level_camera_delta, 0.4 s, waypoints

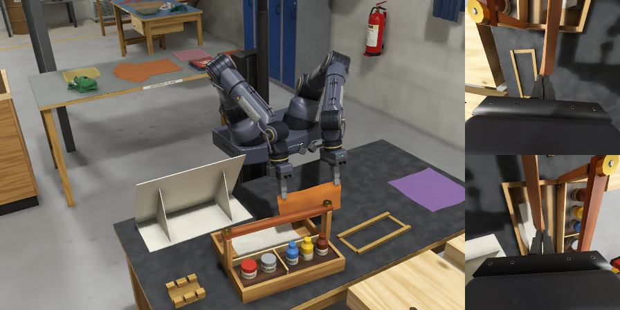R 138 872 1301, 9 97 -24, 35 -26 -90, 3. L 334 872 1376, 9 97 -24, -35 26 90, 2. Base. Camera 1060, -2 48 88, 100 4 0

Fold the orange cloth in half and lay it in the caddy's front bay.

R502499502500500500501 L503500502500500500498 B500500500
